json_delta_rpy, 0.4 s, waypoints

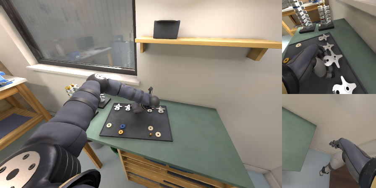R 516 -359 278, 0 0 -100, 100 0 0, 96, tips 15 -12 123, 21 106 124, 4 106 125, -13 107 122, -28 104 102. L 568 329 29, 41 19 -89, 43 -90 0, 24, tips 17 -20 107, 17 -73 107, 6 -45 63, -10 -42 56, -22 -42 51. Base. Head 30 36. Camera 126 44 558, 69 41 -59, 51 -86 0

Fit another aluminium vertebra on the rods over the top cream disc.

{"right": {"position": {"x": -0.6, "y": 0.1, "z": 0.5}}, "left": {"position": {"x": -10.7, "y": 36.0, "z": 71.5}, "rotation": {"roll": 0.0, "pitch": -0.1, "yaw": 0.0}, "grip": 0.09, "thumb": {"thumb_x": 0.2, "thumb_y": -8.0, "thumb_z": -1.4}, "index": {"index_x": 0.8, "index_y": 8.1, "index_z": -2.7}, "middle": {"middle_x": 0.0, "middle_y": -0.1, "middle_z": 0.3}, "ring": {"ring_x": -0.1, "ring_y": 0.0, "ring_z": 0.0}, "little": {"little_x": 0.5, "little_y": 0.5, "little_z": 0.2}}, "head": {"pan": -0.1, "tilt": 0.0}}
